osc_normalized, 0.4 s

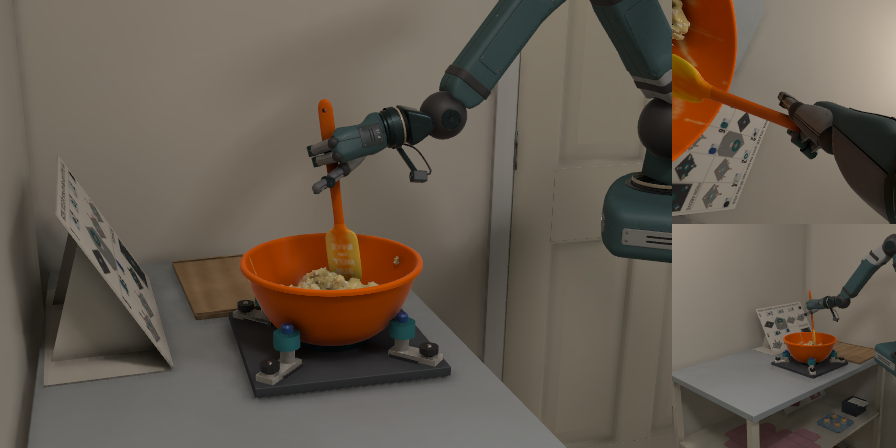R 594 366 304, 94 -1 -35, 6 99 15, 0, tips 64 95 80, 22 46 55, 5 45 55. Base. Camera 29 1611 606, 36 -89 -28, -93 -38 0

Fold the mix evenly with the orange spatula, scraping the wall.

[0.000, 0.000, 0.000, 0.000, 0.000, 0.000, 1.00, 0.000, 0.000, 0.000, 0.000, 0.000, 0.000, 0.000, 0.000, 0.000, 0.000, 0.000, 0.000]
